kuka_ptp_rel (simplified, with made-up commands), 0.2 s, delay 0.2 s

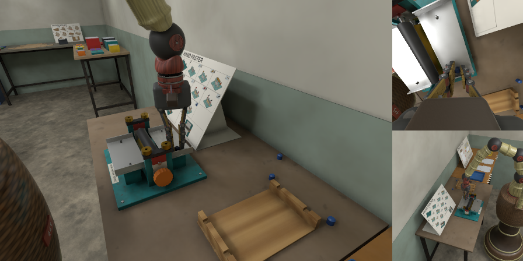R joints -16 17 42 94 0 27 -62, 520 142 92, 0 0 -100, 98 -21 0, 14. Torso joints 272. Base. Camera 388 -384 433, 30 82 -49, 93 -36 -3

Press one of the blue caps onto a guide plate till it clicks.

GRIP(29.3)
